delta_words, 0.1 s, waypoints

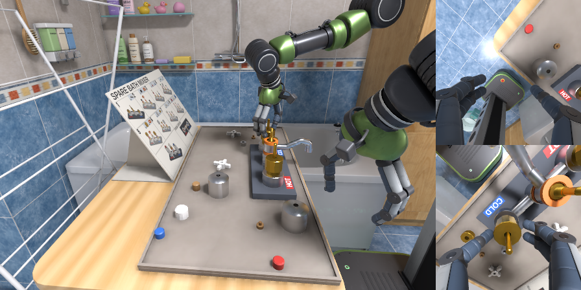R 153 299 735, -5 100 -5, -69 -7 -72, 48, tips 0 -33 145, 12 32 147, -12 32 147. L 223 263 334, 0 100 0, -52 0 85, 74, tips 0 46 145, 12 -45 146, -12 -45 147. Base. Camera 406, -1 43 90, 100 3 0

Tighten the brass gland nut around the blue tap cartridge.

R away 2 tipaway 1 ccw 67 close 1t500500500i500500500m500500500 L right 0 tipleft 1 open 1t500500500i500500500m500499500 B500500500
